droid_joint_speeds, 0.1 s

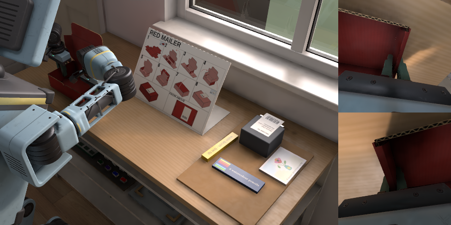R joints 127 8 -101 78 92 -80 77, 559 3 15, 6 0 -100, 11 99 0, 10. L joints 126 39 -94 91 88 -87 45, 582 220 46, 5 3 -100, 12 99 3, 12. Torso joints 304. Base. Camera -374 -970 1009, 65 41 -64, 54 -84 0

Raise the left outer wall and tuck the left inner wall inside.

[0.00, 0.00, 0.00, 0.00, 0.00, 0.00, 0.00, 0.92, 0.01, -0.01, 0.01, 0.00, 0.01, -0.02, 0.01, 0.90, 0.001, 0.000, 0.000, 0.00]
